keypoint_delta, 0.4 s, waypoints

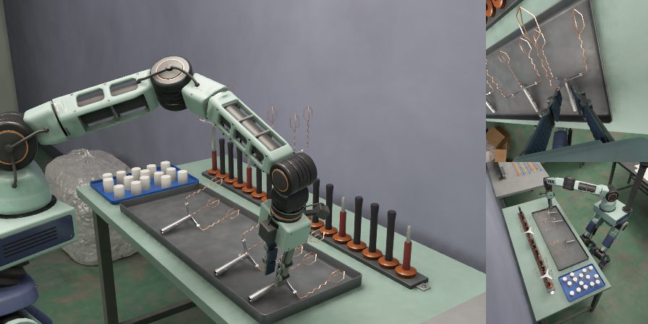R 57 631 1125, -10 93 35, 54 35 -76, 28. Base. Camera 696, -1 32 95, 100 2 0

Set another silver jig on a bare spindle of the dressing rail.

R496527511501499499501499499
